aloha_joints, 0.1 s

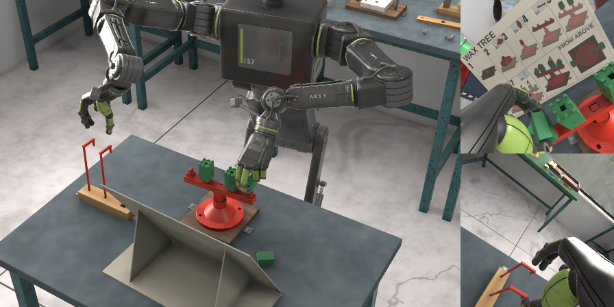R joints 119 36 -119 83 90 -111 140, 519 -326 265, 4 0 -100, -21 -98 -1, 50, tips 15 14 124, 24 79 125, 7 79 125, -10 41 66, -21 39 59. L joints 101 37 -103 114 59 -69 77, 498 86 170, 0 -1 -100, -99 15 0, 37, tips 15 -19 124, 24 -70 125, 7 -70 125, -10 -42 56, -22 -42 51. Torso joints 466. Base. Camera 1808 512 1327, -74 -27 -61, -34 94 -1
[1.758, 0.645, -1.790, 1.988, 1.024, -1.196, 1.344, 0.38, 0.015, -0.019, 0.124, 0.024, -0.070, 0.125, 0.007, -0.070, 0.125, -0.010, -0.042, 0.056, -0.022, -0.042, 0.051, 2.082, 0.628, -2.069, 1.445, 1.565, -1.931, 2.435, 0.52, 0.015, 0.014, 0.124, 0.024, 0.079, 0.125, 0.007, 0.079, 0.125, -0.010, 0.041, 0.066, -0.021, 0.039, 0.059, 0.466, 0.000, 0.000, 0.000]

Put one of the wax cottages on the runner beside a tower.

[1.739, 0.646, -1.798, 1.984, 1.003, -1.181, 1.341, 0.23, 0.016, -0.038, 0.120, 0.023, -0.062, 0.123, 0.006, -0.061, 0.122, -0.010, -0.042, 0.056, -0.021, -0.041, 0.052, 2.082, 0.628, -2.069, 1.445, 1.565, -1.931, 2.435, 0.53, 0.015, 0.014, 0.124, 0.024, 0.080, 0.125, 0.006, 0.080, 0.125, -0.010, 0.041, 0.066, -0.021, 0.039, 0.059, 0.466, 0.000, 0.000, 0.000]
